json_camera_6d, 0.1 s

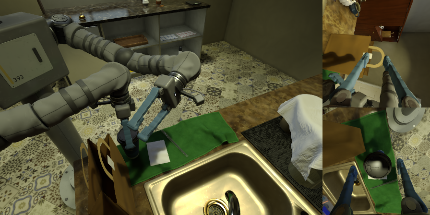R -137 104 667, 1 80 60, -31 -57 76, 124. L -57 60 441, -56 75 -34, -32 -58 -75, 45. Camera 684, -2 -73 -69
{"right": {"position": [-0.137, 0.104, 0.667], "rotation": [-0.952, 0.193, -0.239, -0.307, -0.568, 0.763], "gripper": 0.124}, "left": {"position": [-0.057, 0.060, 0.441], "rotation": [0.762, 0.309, -0.570, -0.323, -0.581, -0.747], "gripper": 0.045}}

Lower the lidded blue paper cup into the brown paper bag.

{"right": {"position": [-0.136, 0.118, 0.678], "rotation": [-0.951, 0.196, -0.237, -0.307, -0.567, 0.764], "gripper": 0.124}, "left": {"position": [-0.063, 0.067, 0.420], "rotation": [0.815, 0.359, -0.455, -0.166, -0.607, -0.777], "gripper": 0.045}}
